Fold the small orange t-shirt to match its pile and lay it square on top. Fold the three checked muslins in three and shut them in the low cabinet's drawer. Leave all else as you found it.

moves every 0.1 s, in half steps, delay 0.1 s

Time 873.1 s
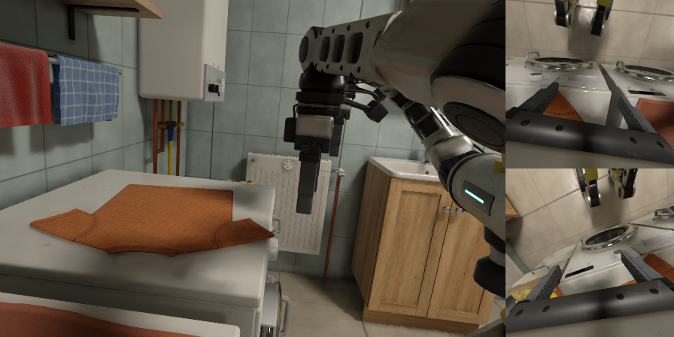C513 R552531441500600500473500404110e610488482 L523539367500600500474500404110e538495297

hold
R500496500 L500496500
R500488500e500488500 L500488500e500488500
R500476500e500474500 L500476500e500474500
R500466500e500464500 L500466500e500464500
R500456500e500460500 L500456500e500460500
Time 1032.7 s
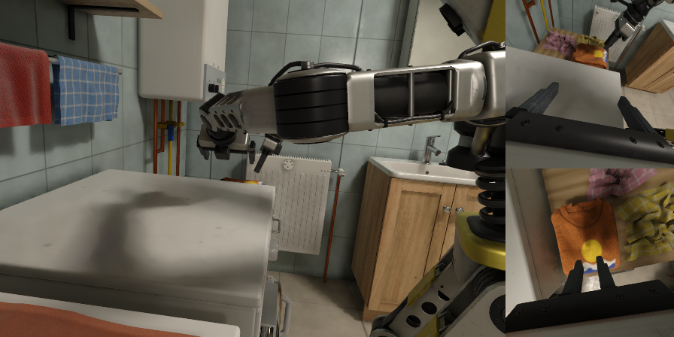C513 R510562532465593506515500599025e601496525 L487542456509558581599500489110e516503348

R523416502500512503503e531446523
R524416503501514502500e531452518
R524416503501514502500
R524414503500512503500
R523420502500512503500
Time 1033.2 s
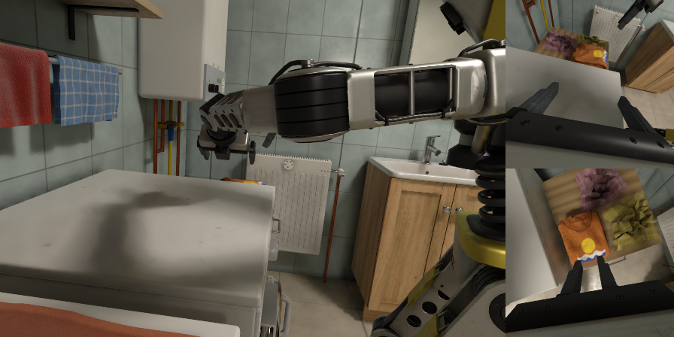C513 R518536533463592511528500596028e609484530 L487542456509558581599500489110e516503348

R514450501
R503484500500502500503
hold
hold
hold
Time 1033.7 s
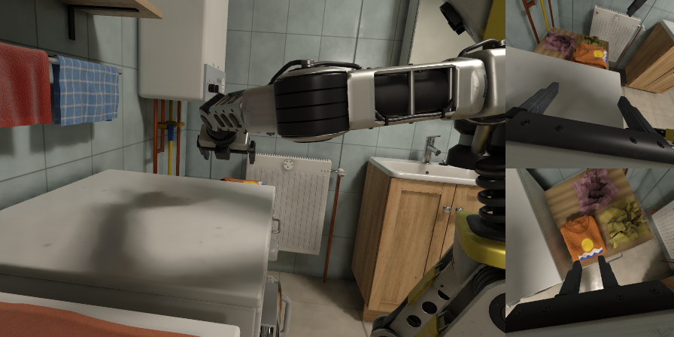C513 R519532533463592512530500595031e611481530 L487542456509558581599500489110e516503348

hold
R501502492500496500500 L510500505496486498493
R503506482500492503500 L520498511492470494486
R504506478500490503500 L527496513492464494500
R506506479500488503500 L529496512492466494493
R502506477500488503500e508502503 L529498512491466492500e495462512
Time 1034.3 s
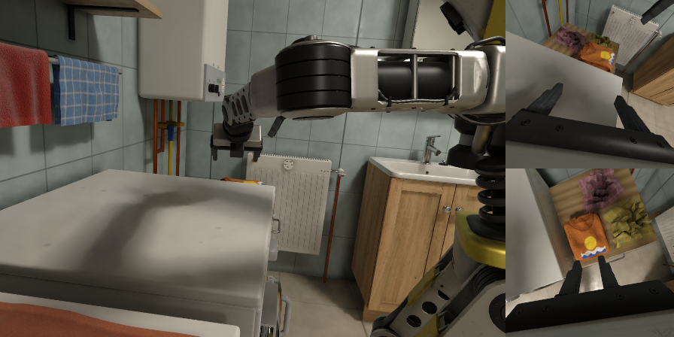C513 R519534528460591509523500597031e613482531 L492542458493563577599496512089e515493347

R503506479500490503500e505500503 L529498512491464492493e493484517
R503506479501490502500 L528498510492464494500
R504504478500488503500 L525496510492464494493
R504506478500488503500 L525498510492464494500
R503506479500490503500 L526498512492464494493
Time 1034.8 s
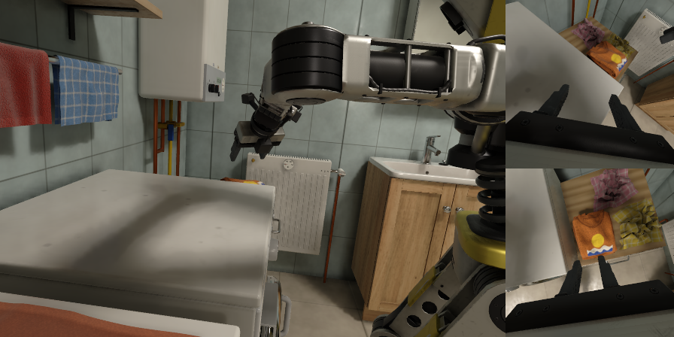C513 R520535522457590505513500599031e615483532 L500541461473570566589493544075e514492353

R502506477500490503500 L528498510492464494500
R504506478498490501500 L528498508492464494493
R504506478500488500500 L529498509491464492500e496488556
R503506479501488502500 L529498509491464492493
R504506478500490503500 L528498508492466494500
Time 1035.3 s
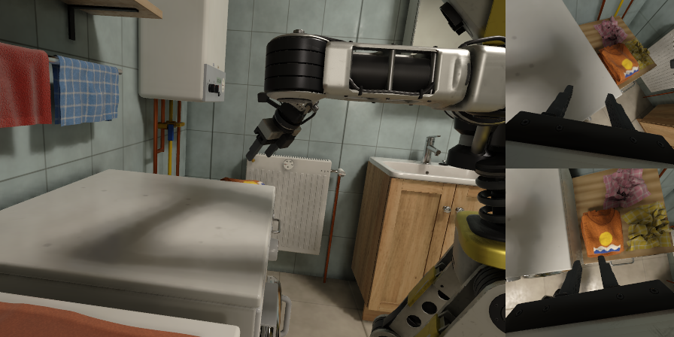C513 R521537516456590501503500600031e616484532 L508541464458577548569493572054e513491368

R504506478500490503500 L531496508492466494493
R503506479500490503500 L531496508492464494500
R503506479500490503500 L531498508492464494492
R504506478500488503500 L531500508492466494500
R503506476501488502500 L533498508489466494493
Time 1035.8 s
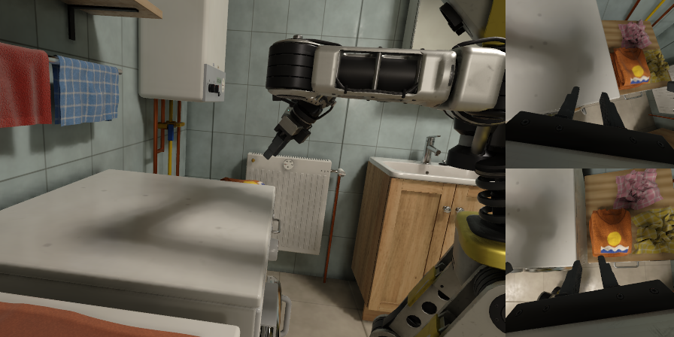C513 R522538510453588496493500600031e617485533 L516540466450582527542495591039e515490385

R504506478501490502500 L533498508489466494500
R503508479498490501500 L531498508492468494500
R502504487498494501500 L518498503496480495500
hold
L500500500
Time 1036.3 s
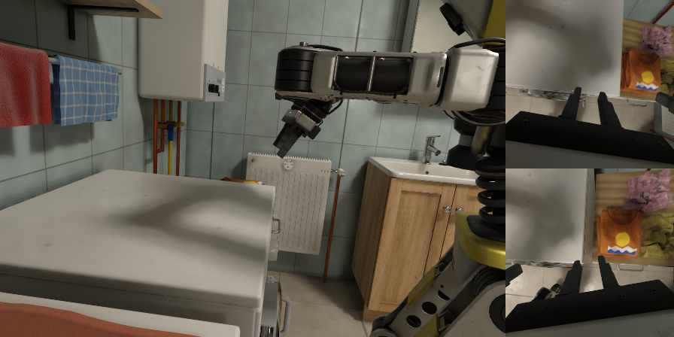C513 R523539506453588493486500599031e617486533 L522539467449586511521500598032e519490396

R500500500
hold
B500500495
B500500486
B500500475
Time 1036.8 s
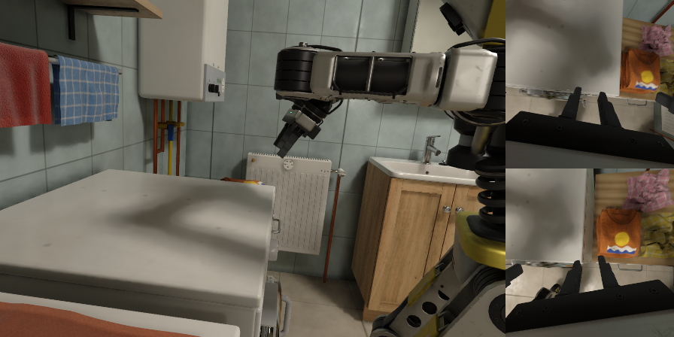C513 R525539508452588494488500599031e619486533 L523539469450586512523500597032e519490398

R501500502 B500500466
R501500502 L501500502 B500500457
R501500502 B500500448
B500500441
R501500502 B500500434
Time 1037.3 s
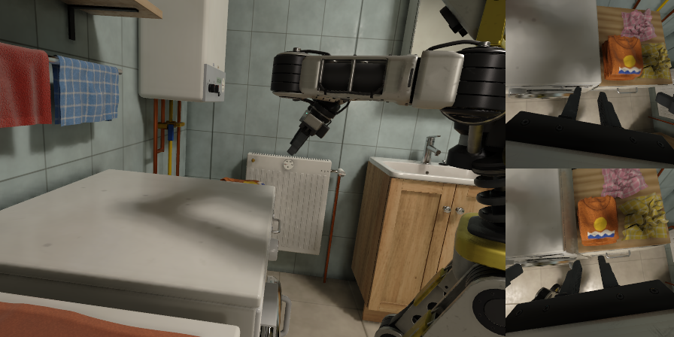C513 R544539524452588502505500600031e641486532 L535539486452586521539500592032e519490416

B500500429
L501500502 B500500425
R503500500 B500500422
B500500420
B500500420
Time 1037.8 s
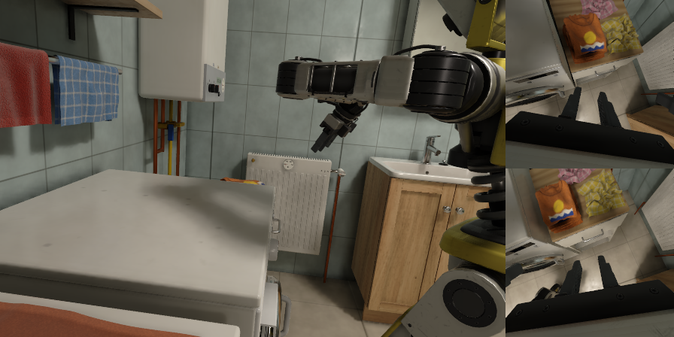C513 R585539544455588517536500593031e676486523 L564539510461586534566500575032e526490446

B500500421
B500500423
B500500427
B500500432
B500500438
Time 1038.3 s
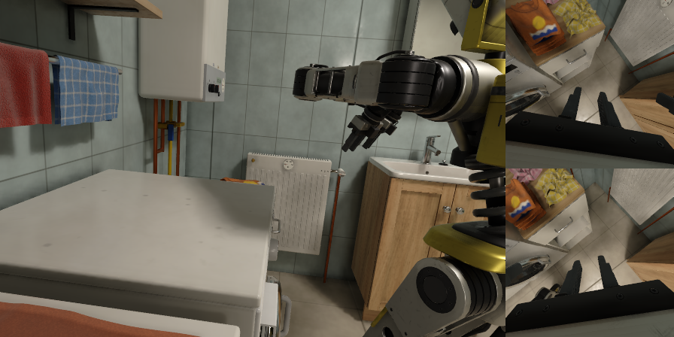C513 R620539550461588528559500581031e707486504 L592539522471586543583500556032e541490473

R497500500 L499500498 B500500444
B500500452
B500500461
B500500471
R498500501 B500500481
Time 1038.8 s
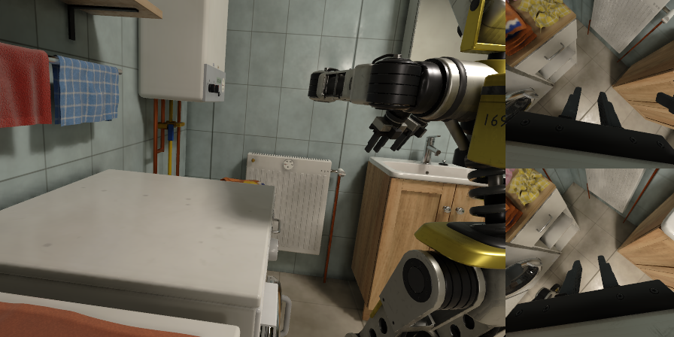C513 R644539549466588534571500570031e721486489 L612539526479585547591500541032e553490486

L497500500 B500500491
R497500500 B504500498
B513500500
B524500500
B536500500
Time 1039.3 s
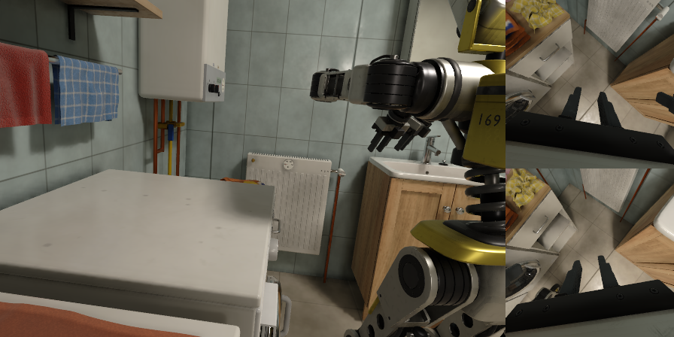C513 R645539555467588535573500569031e722486492 L612539533480585548592500540032e553490492

B546500500
B554500500
B559500500
B563500500
B566500500
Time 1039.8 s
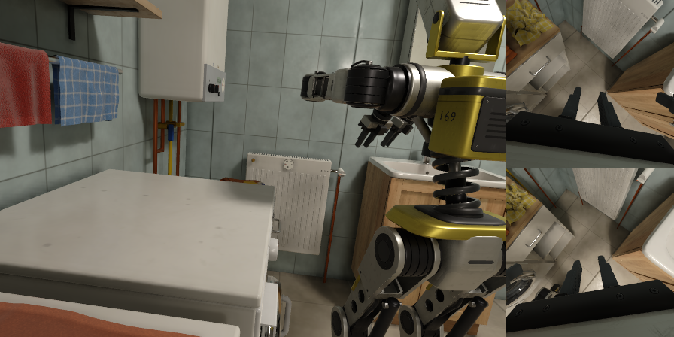C513 R642539583467588535573500569031e718486522 L609539561480585548592500540032e550490522

B566500500
B563500500
B558500501
B551500501
B543500500
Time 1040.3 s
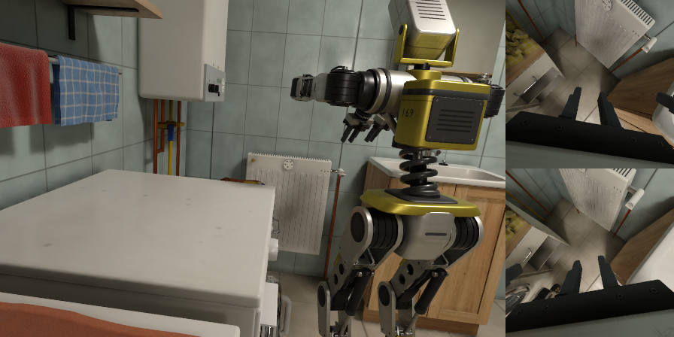C513 R637540618467588534572500569031e715486555 L605539596480586547592500540032e546490555

B534500500
B524500500
B512500500
B503500503
B499500511
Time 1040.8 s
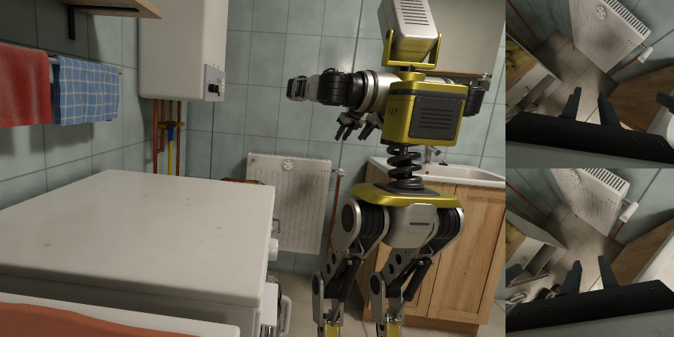C513 R636539627466588534572500569031e713486566 L604539604479586547591500541032e544490565

B499500523
R497500503 B500500534
L497500500 B501500544
R497500500 L497500500 B501500553
L497500500 B500500562
